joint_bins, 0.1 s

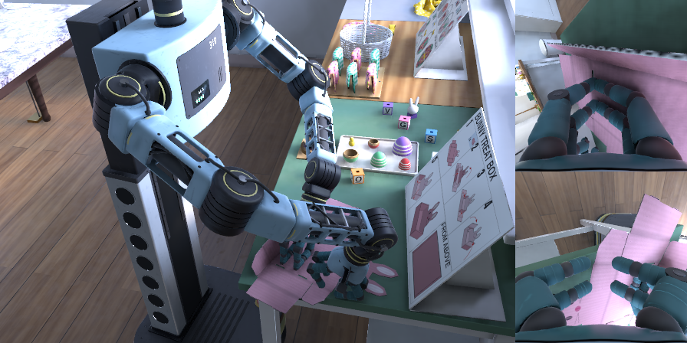R joints 67 20 -100 57 97 -83 -144, 447 -149 755, -41 0 -91, -91 -1 41, 23, tips 19 -19 109, 19 20 109, -19 20 109, -19 -20 109. L joints 42 22 -85 87 78 -41 -51, 342 -98 749, -12 -67 -73, 15 71 -69, 0, tips 19 -3 126, 19 -11 132, -19 -10 132, -19 -2 126. Torso joints 714. Base. Camera 647 -873 1648, -35 72 -60, 92 39 -7

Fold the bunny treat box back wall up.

127 126 126 125 126 128 129 53 128 128 128 128 128 128 128 128 128 128 128 128 128 128 128 128 128 128 128 1 128 128 128 128 128 128 128 128 128 128 128 128 128 128 128 128
